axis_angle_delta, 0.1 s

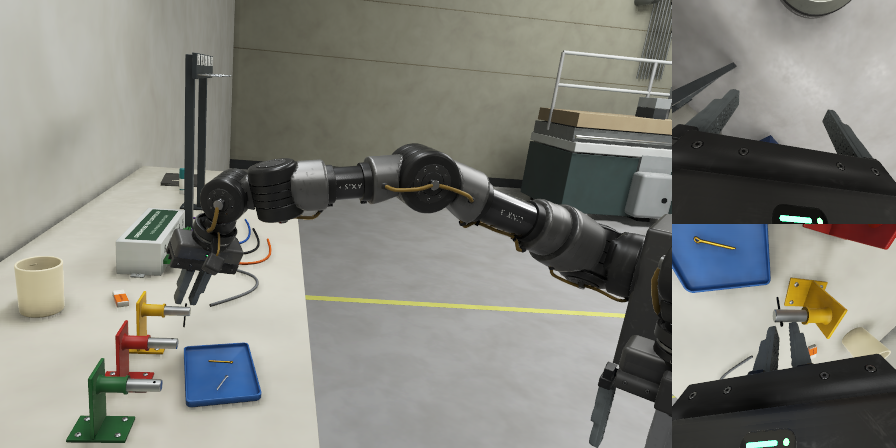R 593 -765 892, 10 -38 -92, 92 -32 23, 15. L 494 -71 917, 0 0 -100, 0 100 0, 110. Camera 1090 -66 1278, -76 -59 -27, -63 77 9

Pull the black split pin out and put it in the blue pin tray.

right position: -0.1 0.0 0.0; gripper: 0.0
left position: 0.0 0.0 0.0
